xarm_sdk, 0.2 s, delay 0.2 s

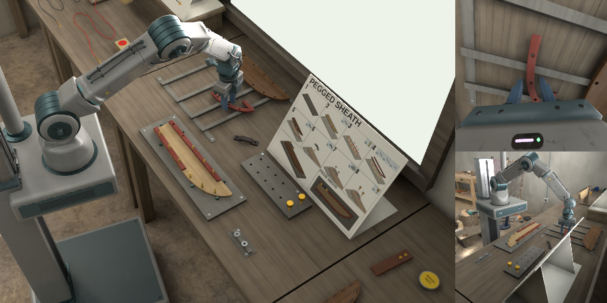R 625 152 826, 0 0 -100, 85 53 0, 34. Base. Camera 128 -1191 2190, 23 62 -75, 94 -35 -1
arm.set_servo_cartesian([624.7, 151.7, 825.8, 180.0, -0.1, 122.2])
arm.set_gripper_position(267)
base.move(0.0, 0.0, 0.0)

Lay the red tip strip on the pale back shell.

arm.set_servo_cartesian([624.1, 152.0, 825.4, 180.0, -0.1, 122.3])
arm.set_gripper_position(4)
